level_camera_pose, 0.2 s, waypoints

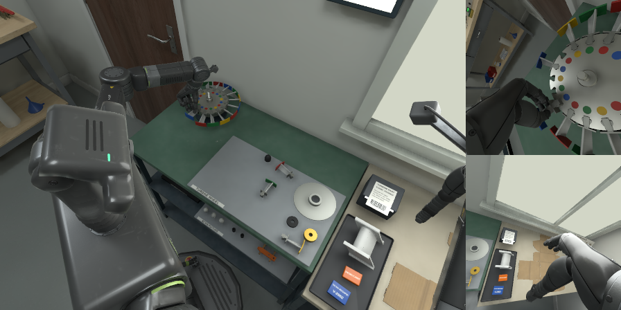R 346 402 202, 0 100 0, 87 0 50, 96, tips 15 -12 123, 21 106 124, 4 106 125, -13 107 122, -28 104 102. L -190 844 873, 9 93 -36, 77 -29 -57, 1, tips 15 -38 124, 25 -53 126, 7 -55 125, -10 -43 56, -22 -42 51. Base. Camera 943, -1 80 59, 100 1 0
R586601301500600500587500550096t500500500i500500500m500500500r500500500l500500500 L453711468509593464577471443001t500500500i500500500m500500500r500500500l500500500 B500500500

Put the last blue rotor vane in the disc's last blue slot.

R586601300500600500587500550096 L453711468509593464577471443000t502484494i498508497m499508496
